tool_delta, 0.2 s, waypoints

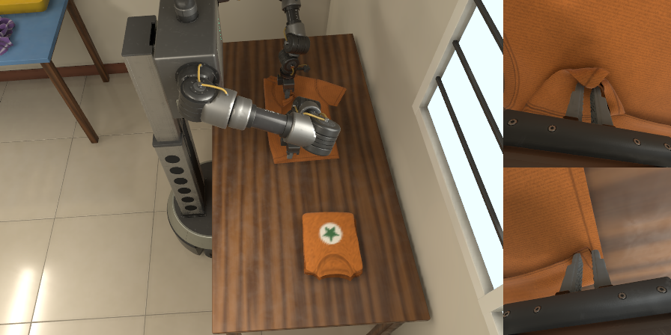R 94 1396 938, -8 100 0, 4 0 -100, 16. L 100 1407 1271, 0 100 0, 5 0 -100, 12. Base. Camera 1427, -4 85 53, 100 4 0

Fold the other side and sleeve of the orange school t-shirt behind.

R502500493500500502500 L512499500 B500500500
